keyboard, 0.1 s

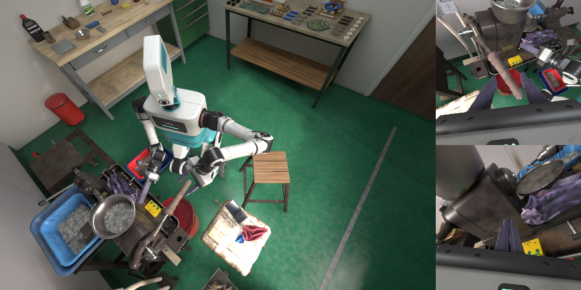R -486 1008 280, -36 37 -85, -52 68 52, 1. L -222 855 298, -61 77 -19, -52 -21 83, 60. Base. Camera 1175, -6 85 52, 100 7 0

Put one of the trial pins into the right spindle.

R> a7 r11 w4 k1 e1 l4 x1 L> i5 q6 j2
